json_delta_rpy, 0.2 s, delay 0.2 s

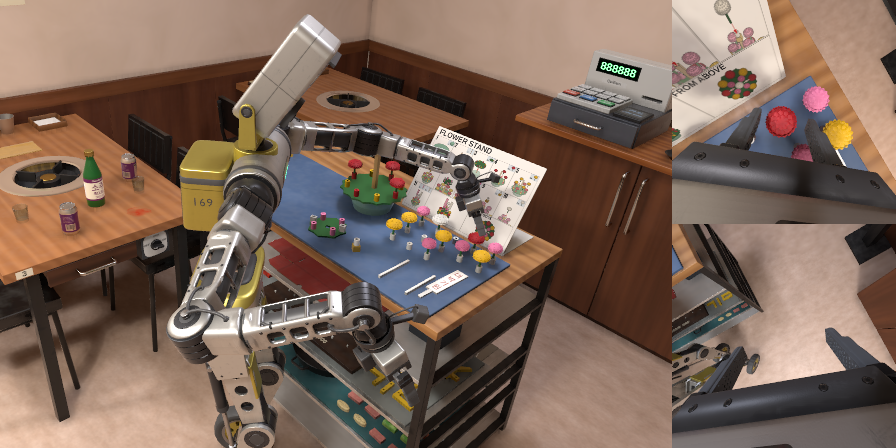R 363 -486 219, 37 21 -91, 49 -87 0, 110. L 682 285 110, 42 1 -91, 1 -100 0, 62. Base. Camera 221 -1285 1000, 1 86 -51, 100 3 7

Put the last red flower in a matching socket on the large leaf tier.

{"left": {"position": {"x": -0.3, "y": 0.1, "z": -14.8}, "rotation": {"roll": -0.2, "pitch": 0.0, "yaw": -0.3}}}
